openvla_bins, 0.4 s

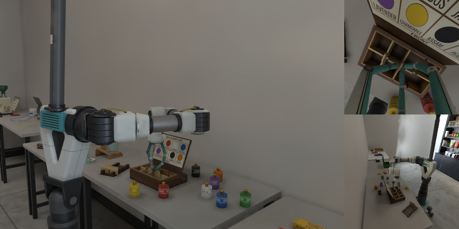R -94 285 1571, -4 98 20, 69 17 -70, 17, tips 0 -17 200, 12 8 199, -12 8 199. Base. Camera 610, 1 -99 -16

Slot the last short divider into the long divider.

128 126 128 128 128 128 23 128 130 127 128 128 128 128 128 128 128 128 128
